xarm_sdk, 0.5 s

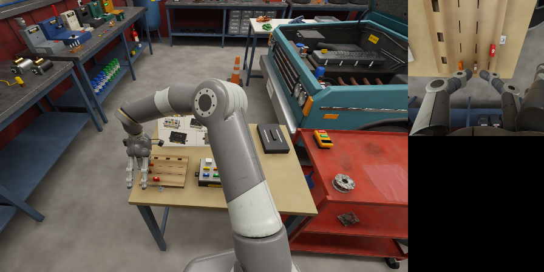R 598 293 88, -3 0 -100, -96 27 3, 15, tips 0 -20 176, 30 125 157, 0 18 178, -30 124 157. Camera 21 141 790, 70 -14 -70, -20 -98 0
arm.set_servo_cartesian([598.4, 293.2, 88.0, 178.4, -0.6, -105.4])
arm.set_gripper_position(81)
arm.move_thumb(0.0, -20.0, 175.6)
arm.move_index(30.3, 124.9, 156.6)
arm.move_middle(0.0, 17.8, 178.1)
arm.move_ring(-30.3, 124.5, 156.8)

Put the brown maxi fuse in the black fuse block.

arm.set_servo_cartesian([599.9, 296.4, 52.9, 178.8, -0.2, -105.4])
arm.set_gripper_position(80)
arm.move_thumb(0.0, -20.4, 175.4)
arm.move_index(30.3, 124.3, 156.4)
arm.move_middle(0.0, 17.3, 178.3)
arm.move_ring(-30.3, 124.6, 156.7)
